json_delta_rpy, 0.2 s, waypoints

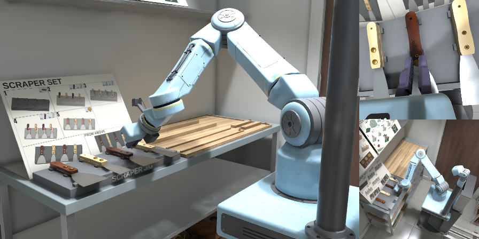R 537 143 76, 70 1 -71, 1 -100 -1, 10. Base. Camera -248 843 363, 64 -74 -20, -76 -65 0

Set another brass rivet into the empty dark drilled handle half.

{"arm": {"position": {"x": 7.9, "y": 1.6, "z": -5.0}, "grip": 0.00}, "base": {"forward": 0.1, "left": 0.0, "turn_left": 0.0}}
